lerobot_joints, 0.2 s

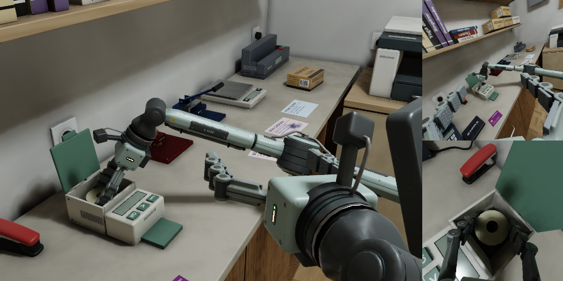R joints 90 13 -62 47 -105 75 -8, 818 -35 57, 45 37 -82, 63 -77 0, 70. L joints 80 57 -2 133 -79 81 29, 364 142 366, 66 -73 -15, -75 -66 -10, 116. Torso joints 200. Camera 223 548 609, 41 -79 -46, -89 -46 0
{"right_j1.pos": 89.8, "right_j2.pos": 12.6, "right_j3.pos": -61.9, "right_j4.pos": 47.2, "right_j5.pos": -105.1, "right_j6.pos": 75.1, "right_j7.pos": -8.0, "right_grip.pos": 60, "left_j1.pos": 80.5, "left_j2.pos": 57.4, "left_j3.pos": -1.8, "left_j4.pos": 133.1, "left_j5.pos": -78.9, "left_j6.pos": 80.6, "left_j7.pos": 29.0, "left_grip.pos": 100, "t1.pos": 200.3}

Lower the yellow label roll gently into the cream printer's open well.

{"right_j1.pos": 89.6, "right_j2.pos": 12.6, "right_j3.pos": -61.9, "right_j4.pos": 47.2, "right_j5.pos": -105.1, "right_j6.pos": 75.0, "right_j7.pos": -8.0, "right_grip.pos": 73, "left_j1.pos": 80.5, "left_j2.pos": 57.4, "left_j3.pos": -1.8, "left_j4.pos": 133.1, "left_j5.pos": -78.9, "left_j6.pos": 80.6, "left_j7.pos": 28.9, "left_grip.pos": 100, "t1.pos": 200.2}
